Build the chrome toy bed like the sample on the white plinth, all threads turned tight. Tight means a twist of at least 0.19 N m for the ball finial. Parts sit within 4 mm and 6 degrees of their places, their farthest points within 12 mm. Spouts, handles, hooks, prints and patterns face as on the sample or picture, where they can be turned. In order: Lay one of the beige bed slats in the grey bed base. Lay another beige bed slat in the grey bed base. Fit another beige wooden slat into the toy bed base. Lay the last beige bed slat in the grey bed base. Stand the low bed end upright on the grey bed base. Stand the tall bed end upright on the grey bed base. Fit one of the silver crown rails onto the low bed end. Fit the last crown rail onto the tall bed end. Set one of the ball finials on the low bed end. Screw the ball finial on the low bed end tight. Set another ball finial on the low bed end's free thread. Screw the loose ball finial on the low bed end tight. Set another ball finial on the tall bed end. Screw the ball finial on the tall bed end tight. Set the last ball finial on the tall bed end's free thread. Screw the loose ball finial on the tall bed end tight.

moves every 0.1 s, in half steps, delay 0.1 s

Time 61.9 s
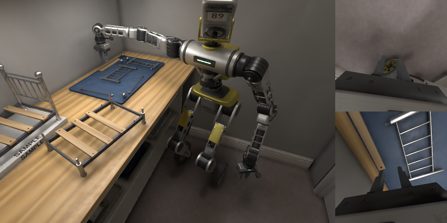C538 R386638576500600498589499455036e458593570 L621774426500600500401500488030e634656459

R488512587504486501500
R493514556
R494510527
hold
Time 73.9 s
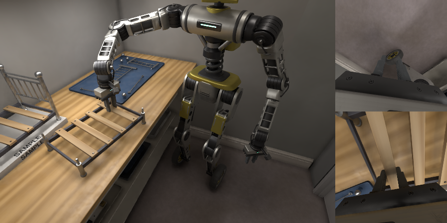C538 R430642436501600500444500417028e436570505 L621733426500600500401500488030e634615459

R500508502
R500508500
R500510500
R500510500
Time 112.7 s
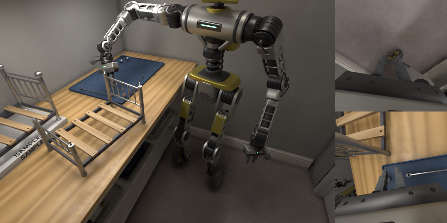C538 R418638479507590457405519525020e447555558 L621733426500600500401500488030e635616459

R450510526516446545500
R452508524517442541500
R453506522518440535500
R455504522516436528500
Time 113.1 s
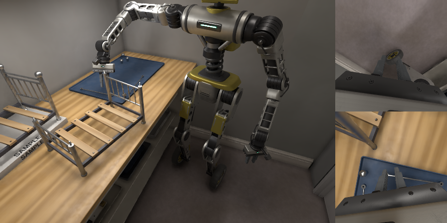C538 R407640485492594468402486484020e446556557 L621733426500600500401500488030e635616459

R457504522517434522500
R458504525518432517500
R456502524521432511500
R454502528524432505500e478508465
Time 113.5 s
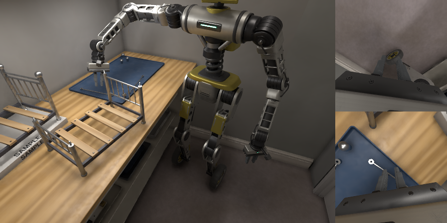C538 R397641490492597477426478437020e444558553 L621733426500600500401500488030e635616459

R447500533528436500500
R440498538531444498500
R447504535525460497500
R458506527516478498500
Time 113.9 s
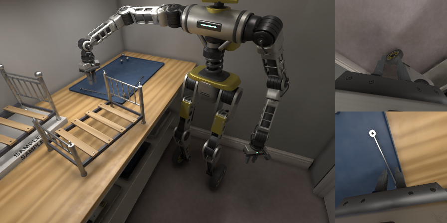C538 R386641498499600495461495408020e439561542 L621733426500600500401500488030e634615459

R476506515508492499500
hold
R500500500
hold
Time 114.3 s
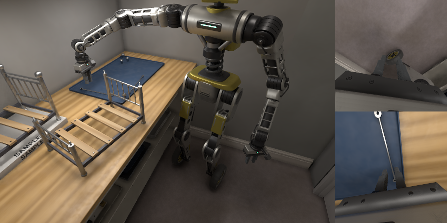C538 R381642500501600500467500406020e438562538 L621733426500600500401500488030e634615459

R500504500
R502526500
R504548501
R504560501
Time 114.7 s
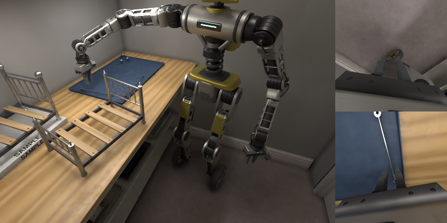C538 R382645500500600500466500406020e438564537 L621733426500600500401500488030e634616459

R502558500500500502500
R500544500
R500526500
R500512500
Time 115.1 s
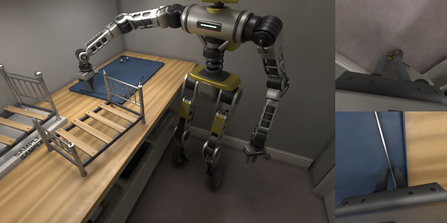C538 R382656501500600500466500406020e437568534 L621733426500600500401500488030e634615459

hold
hold
R500500500502500500480
hold
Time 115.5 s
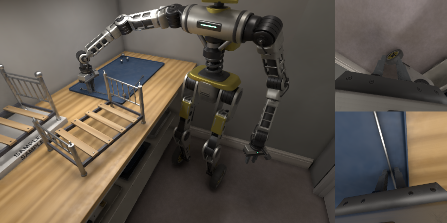C538 R382657501499600500466500406017e437568533 L621733426500600500401500488030e634615459

hold
hold
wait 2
R500478498
R503458492500496500500
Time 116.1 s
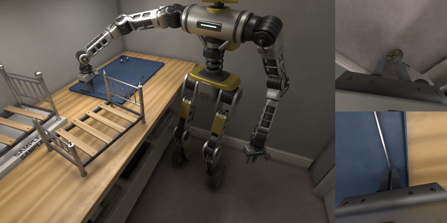C538 R382657501500600501467500406006e437568534 L621733426500600500401500488030e634616459

R510448473498480500500
R514448453498462500500
R515454448500446502500
R515460452500436502500
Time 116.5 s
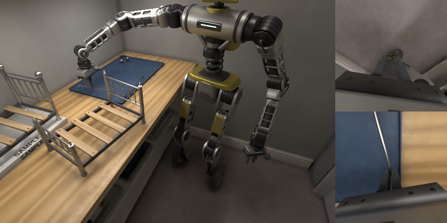C538 R384646493499600499486499401006e437563536 L621733426500600500401500488030e634615459

R512462453500432500500
R512462453500430500500
R512462455500430502500
R510464457500430502500e492486481
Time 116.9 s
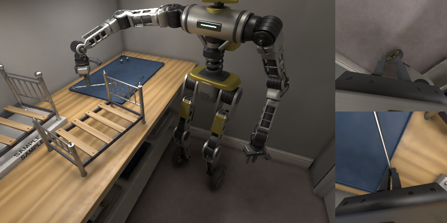C538 R387637483498600499538500407006e436562534 L621733426500600500401500488030e634615459

R508464455500430500500
R510466455500430500500
R512468453502430500500
R514466453502430500500
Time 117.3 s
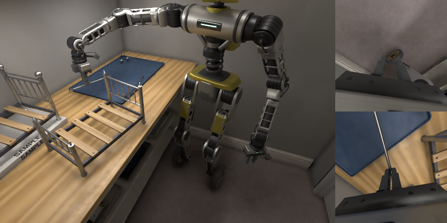C538 R389630474498600498580500440006e435559528 L621734426500600500401500488030e634615459

R517466452500430500500
R517466452500430500500
R517468452502430500500
R517468452502432500500
